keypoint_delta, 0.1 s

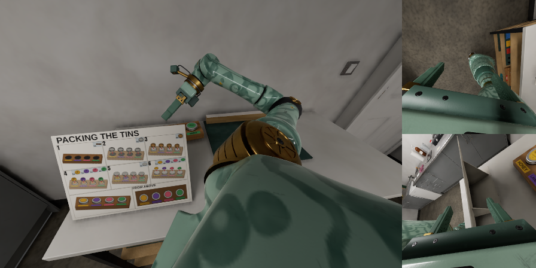R -115 241 400, -67 61 -43, -14 47 87, 79. L -392 207 -272, 0 100 0, 34 0 94, 110. Base. Head -70 39. Camera 536, 0 63 78, 100 0 0

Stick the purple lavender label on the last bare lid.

R522483518499519508496500530 L500500500 B500500500 E501500
